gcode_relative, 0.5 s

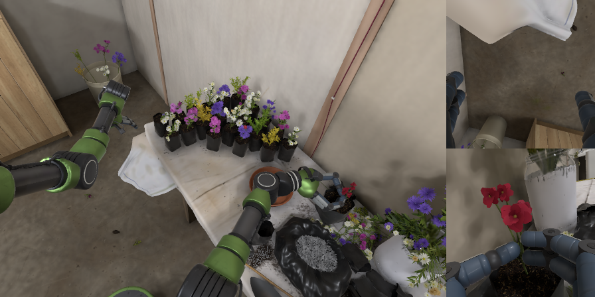R 830 -102 837, 54 -83 -14, -84 -52 -17, 1, tips 0 -9 129, 12 9 130, -12 8 131. L 429 671 632, 13 14 -98, -99 -8 -14, 126, tips 0 75 145, 12 -74 147, -12 -74 147. Camera 296 -172 1546, 39 46 -79, 80 -59 5

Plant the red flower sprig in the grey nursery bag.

T1 G91 G1 X0.6 Y-0.5 Z-6.5 A0.0 B0.0 C0.0 S0.0
